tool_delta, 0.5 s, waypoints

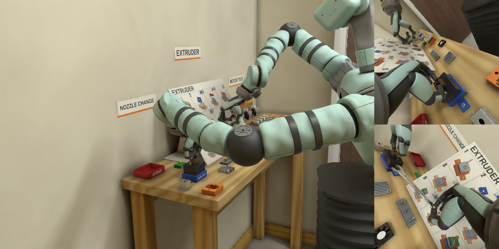R 144 281 1196, 1 100 0, -98 1 19, 0, tips 15 29 91, 15 49 92, 5 29 64. L 7 339 1012, 0 100 0, -56 -1 -83, 5, tips 15 -27 91, 15 -52 91, 6 -36 62. Base. Camera 404, -1 22 98, 100 4 0

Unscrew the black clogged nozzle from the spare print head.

R499500500500500500500t503526479i506476478m500500500 L500498499499500559499t500500500i500500500m500500500 B500500500
